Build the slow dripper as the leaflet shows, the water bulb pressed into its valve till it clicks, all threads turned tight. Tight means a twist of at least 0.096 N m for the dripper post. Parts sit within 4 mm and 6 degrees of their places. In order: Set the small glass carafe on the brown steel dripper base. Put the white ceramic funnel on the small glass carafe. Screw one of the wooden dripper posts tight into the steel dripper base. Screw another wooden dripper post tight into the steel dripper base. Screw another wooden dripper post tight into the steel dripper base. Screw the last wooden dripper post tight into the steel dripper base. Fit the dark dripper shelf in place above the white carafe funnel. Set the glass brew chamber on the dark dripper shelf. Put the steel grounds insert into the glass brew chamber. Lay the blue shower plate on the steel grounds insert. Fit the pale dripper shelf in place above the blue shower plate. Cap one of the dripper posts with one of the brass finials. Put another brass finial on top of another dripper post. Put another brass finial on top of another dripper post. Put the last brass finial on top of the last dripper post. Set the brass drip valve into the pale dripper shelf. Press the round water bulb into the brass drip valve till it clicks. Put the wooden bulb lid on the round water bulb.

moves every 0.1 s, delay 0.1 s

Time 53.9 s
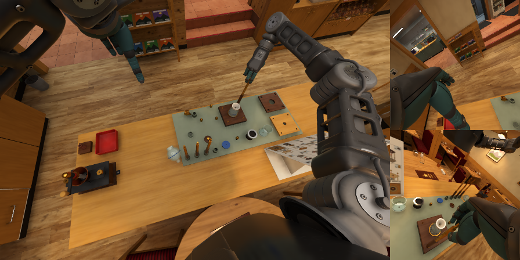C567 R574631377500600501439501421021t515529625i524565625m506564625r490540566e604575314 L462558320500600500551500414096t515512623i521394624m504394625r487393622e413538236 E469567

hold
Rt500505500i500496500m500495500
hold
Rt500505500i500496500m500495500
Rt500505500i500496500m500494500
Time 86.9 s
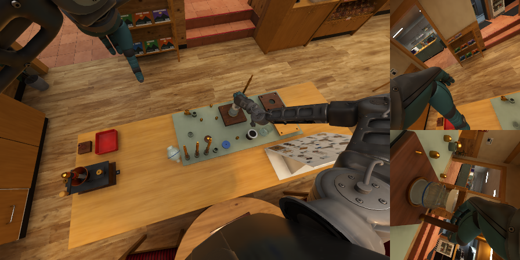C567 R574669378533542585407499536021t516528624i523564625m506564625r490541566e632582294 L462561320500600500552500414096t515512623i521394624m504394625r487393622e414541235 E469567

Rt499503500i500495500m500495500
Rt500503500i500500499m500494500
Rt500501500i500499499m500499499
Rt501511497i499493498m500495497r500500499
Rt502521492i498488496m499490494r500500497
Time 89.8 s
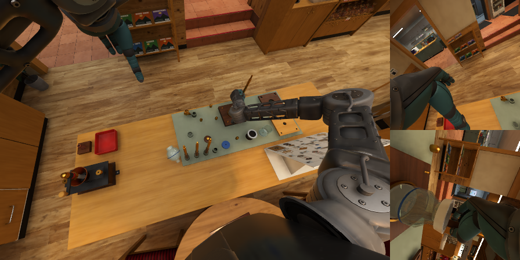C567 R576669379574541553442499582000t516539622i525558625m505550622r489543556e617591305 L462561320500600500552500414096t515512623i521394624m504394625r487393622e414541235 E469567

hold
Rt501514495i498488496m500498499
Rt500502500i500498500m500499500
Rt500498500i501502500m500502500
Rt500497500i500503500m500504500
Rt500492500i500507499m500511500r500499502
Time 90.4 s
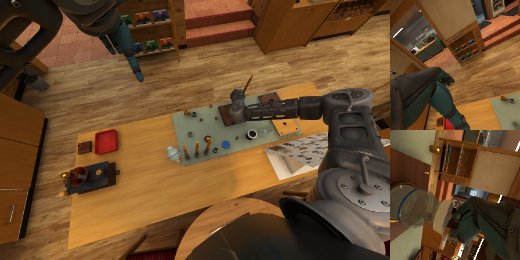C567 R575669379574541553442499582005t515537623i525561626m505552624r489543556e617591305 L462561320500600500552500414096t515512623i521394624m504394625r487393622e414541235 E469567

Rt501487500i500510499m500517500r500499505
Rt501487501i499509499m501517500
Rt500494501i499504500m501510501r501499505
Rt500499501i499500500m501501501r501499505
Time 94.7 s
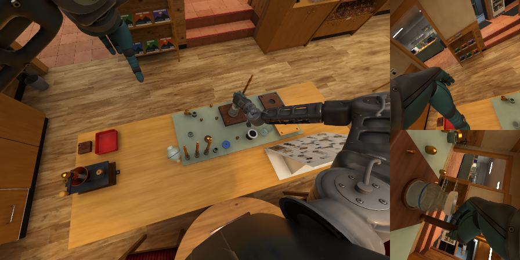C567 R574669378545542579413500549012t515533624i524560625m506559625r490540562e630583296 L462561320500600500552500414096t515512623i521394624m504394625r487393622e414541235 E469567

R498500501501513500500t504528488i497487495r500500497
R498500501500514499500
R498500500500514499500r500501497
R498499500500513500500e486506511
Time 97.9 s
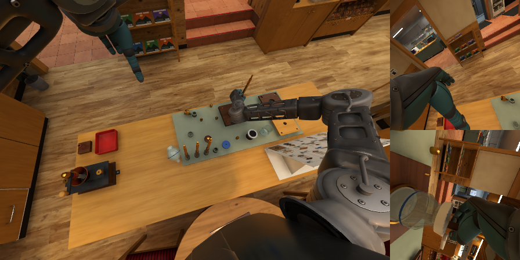C567 R575669379574541553443499582022t514530624i523569626m507565624r490542558e617591306 L462561320500600500552500414096t515512623i521394624m504394625r487393622e414541235 E469567

Rm500500501r500499504
Rr500500503
Rm500498500r500500502
hold
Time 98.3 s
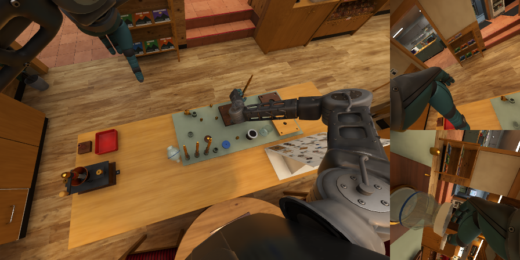C567 R574669379574541553442499582031t515524625i524569626m506570625r490540565e617591306 L462561320500600500552500414096t515512623i521394624m504394625r487393622e414541235 E469567

hold
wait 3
R498500498499494500500
R496500496499489500500
R497500495499485500500
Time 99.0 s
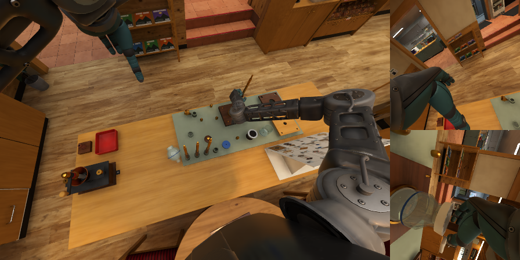C567 R574669378571542557438500578030t515524625i524569626m506569625r490540566e618591305 L462561320500600500552500414096t515512623i521394624m504394625r487393622e414541235 E469567

R499500496500482500500
R501500497500481500500
R501501497500481500500
R500500498500481501500
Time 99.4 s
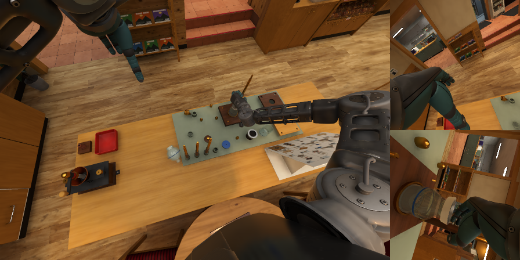C567 R573669377555541573420500560030t515524625i524569626m506569625r490540566e625587300 L462561320500600500552500414096t515512623i521394624m504394625r487393622e414541235 E469567

R501500498500481500500
R502500498499484500500
R501500498499488500500
R500500499500494500500
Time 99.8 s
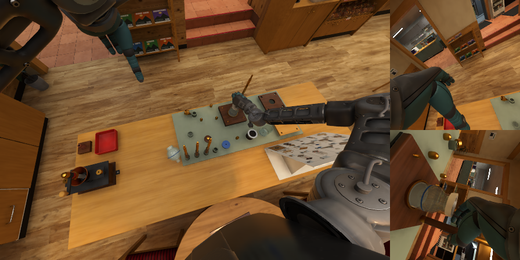C567 R572669377535542584408500539030t515524625i524569626m506569625r490540566e631583295 L462561320500600500552500414096t515512623i521394624m504394625r487393622e414541235 E469567

hold
hold
hold
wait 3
R503500502t500506500i500495500m500495500
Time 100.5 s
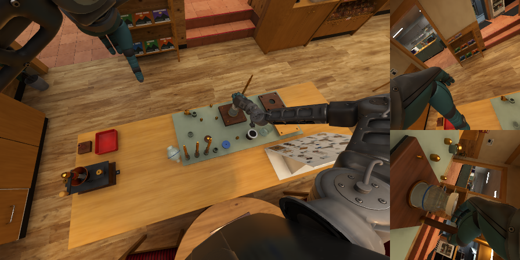C567 R572669377533542585407500536030t515524625i524569626m506569625r490540566e632582294 L462561320500600500552500414096t515512623i521394624m504394625r487393622e414541235 E469567

R505500504501500501500
Rt500505500i500494500m500495500
Rt500505500i500494500m500495500
Rt500504500i500494500m500495500
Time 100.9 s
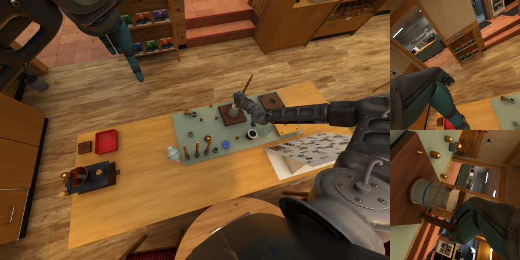C567 R574669378532541585407499536019t515530625i524563626m506564625r490540566e632582294 L462561320500600500552500414096t515512623i521394624m504394625r487393622e414541235 E469567

Rt500505500i500499500m500495500
Rt500500499m500495500
Rt500511497i499492498m500496498r500500499
Rt502522492i498486496m499491495r500500497
R501500500500501500500t503530487i497483493m499487492
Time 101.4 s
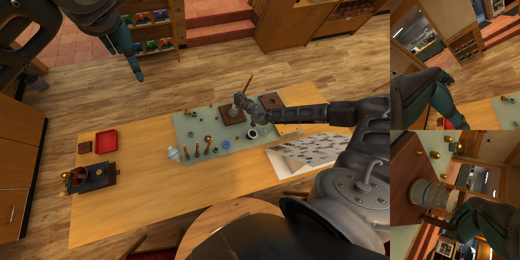C567 R574669378532541585407499536013t515532624i524561626m507560626r490540565e632582294 L462561320500600500552500414096t515512623i521394624m504394625r487393622e414541235 E469567

R500500500500505500500m499487493r500500497
R498500500500510500500t503528488r500500497
R498500500500513500500
R498499500500514500500i497484494m499488494r500500497
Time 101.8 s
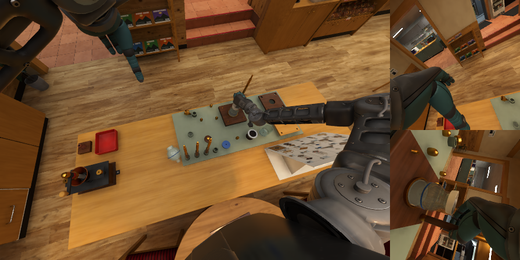C567 R573669378540541582410499544011t515533624i524560625m507559625r490540561e631583295 L462561320500600500552500414096t515512623i521394624m504394625r487393622e414541235 E469567

R498499500500513499500
R498500500500513499500t504529487r500501497
R499500500500514500500
R498500500500514500500e486505512
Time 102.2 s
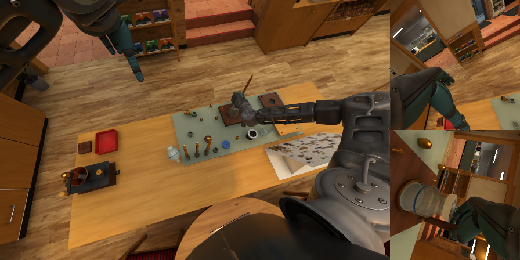C567 R573669378555542573420499561011t514533624i524560625m507559624r490541558e627586299 L462561320500600500552500414096t515512623i521394624m504394625r487393622e414541235 E469567

R498500500500514499500r500501499
R498499500500514499500
R497500499500513500500
R497500499500512500500t505528488r500501499
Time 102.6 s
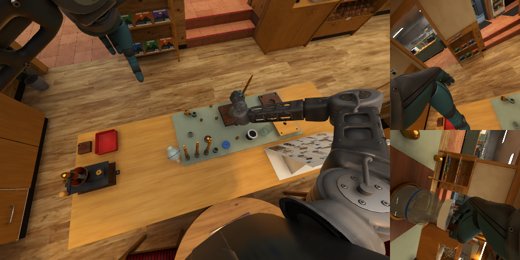C567 R574669379568542560434499575010t515534624i524560625m507558624r490542557e621589303 L462561320500600500552500414096t515512623i521394624m504394625r487393622e414541235 E469567

R496500499500508500500
hold
R496500497
hold
hold
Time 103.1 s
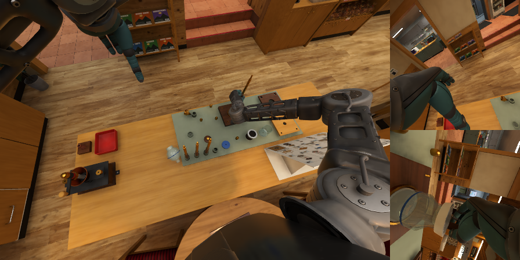C567 R574669379574541554441499581009t515535624i524560626m507558624r490543556e617591305 L462561320500600500552500414096t515512623i521394624m504394625r487393622e414541235 E469567

R499501499500500500500t504526488i497482493m499490495
hold
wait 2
R499500499500500500500
hold
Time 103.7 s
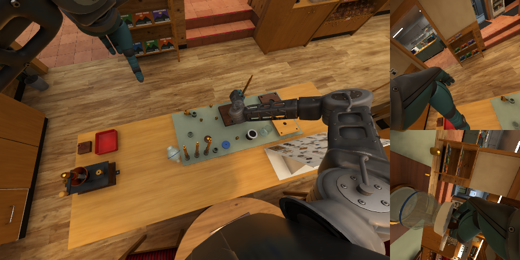C567 R575669379574541553442499581007t516536623i525560626m506556624r490543556e617591305 L462561320500600500552500414096t515512623i521394624m504394625r487393622e414541235 E469567

hold
R495501498t503522491i495480492m500495498
hold
Rt502517493i496484494m500498499
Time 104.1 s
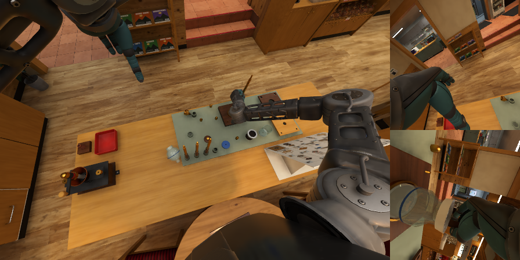C567 R576669379574541553442499582000t516540622i526558625m506551622r490543556e618591305 L462561320500600500552500414096t515512623i521394624m504394625r487393622e414541235 E469567

Rt501507497i498495498m500500499
Rt500499499i500502500m500502500
Rt500497500i500504500m500503500
Rt500496500i500505500m500505500
Rt500489501i500509499m500513501r500498504
Rt500486502i499509500m500515502r500499505
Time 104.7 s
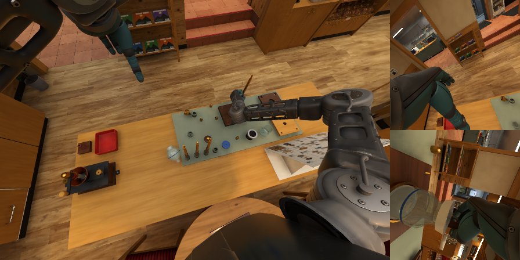C567 R575670379574541553442499582008t515536623i526563626m506556623r490543556e617591305 L462561320500600500552500414096t515512623i521394624m504394625r487393622e414541235 E469567

Ri499505500m500514502r500499506
Rt500496501m500505502r500499506
Ri499499500m500499501
Rr500499503
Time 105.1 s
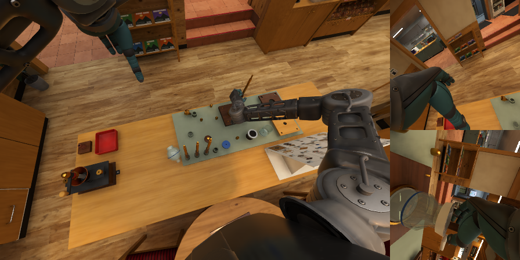C567 R575670379574541553442499581033t515523624i525570625m506572625r490541563e617591305 L462561320500600500552500414096t515512623i521394624m504394625r487393622e414541235 E469567

hold
Rr500500501
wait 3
R497499498499495500500
R495499496499489500500
